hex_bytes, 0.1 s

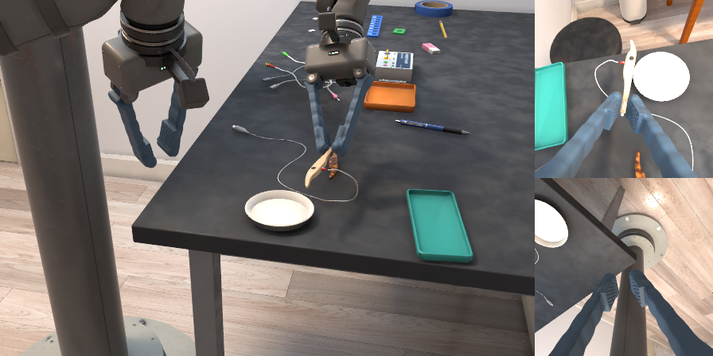R -134 336 689, -10 94 32, -75 14 -65, 16. L 96 403 830, -11 72 -68, -88 26 41, 6. Camera 487, 0 48 88, 100 0 0

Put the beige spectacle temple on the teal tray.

7FA8097FF80380F7F9DEF7C47038208237C073AFFA
